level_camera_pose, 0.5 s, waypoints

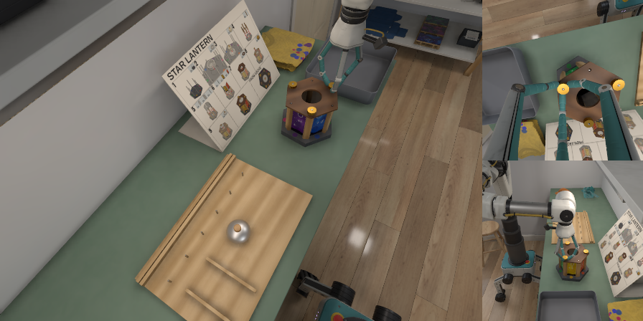R 231 553 591, 0 100 0, -96 0 -29, 19, tips 0 -15 199, 14 9 199, -15 8 199. Base. Camera 706, -7 85 52, 100 8 0
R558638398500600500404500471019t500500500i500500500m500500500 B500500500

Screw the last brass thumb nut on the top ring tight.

R558638398500600500404500529004t500509497i487493495m513491495
